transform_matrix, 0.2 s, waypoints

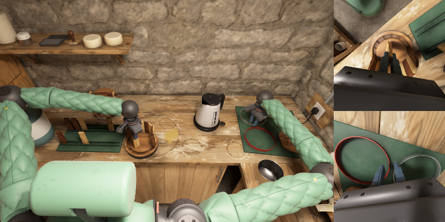R 681 -775 981, 0 0 -100, 95 31 0, 26. L 553 -33 1055, 0 0 -100, 80 61 0, 8. Base. Camera -91 -176 1873, 71 -4 -70, -5 -100 0
right matrix: -0.313 0.950 0.000 0.681 0.950 0.313 -0.003 -0.775 -0.003 -0.001 -1.000 0.981; gripper: 0.026
left matrix: -0.606 0.796 -0.001 0.553 0.796 0.606 0.004 -0.033 0.004 0.001 -1.000 1.055; gripper: 0.008
base: 0.000 0.000 0.000

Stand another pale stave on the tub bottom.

right matrix: -0.313 0.950 0.000 0.681 0.950 0.313 -0.003 -0.776 -0.003 -0.001 -1.000 0.981
left matrix: -0.666 0.746 -0.002 0.540 0.746 0.666 -0.003 -0.085 -0.001 -0.003 -1.000 1.056; gripper: 0.000
